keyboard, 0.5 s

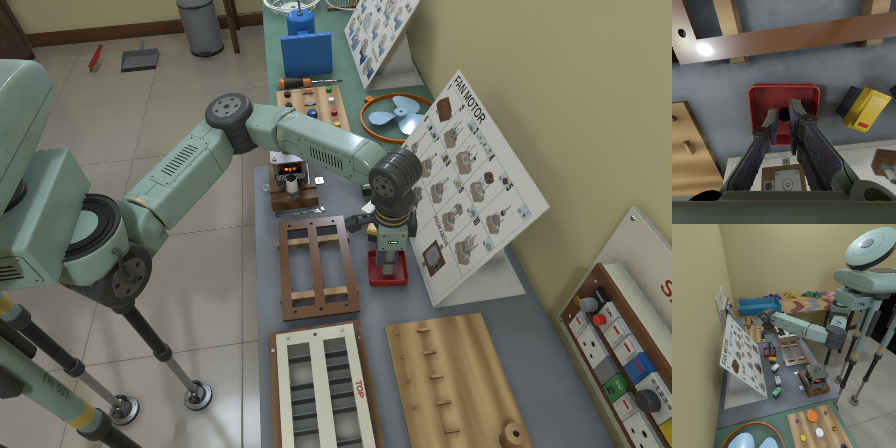R 80 739 537, 0 100 0, 0 0 100, 13. Base. Camera 770, -3 75 66, 100 4 0

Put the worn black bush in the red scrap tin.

> z13
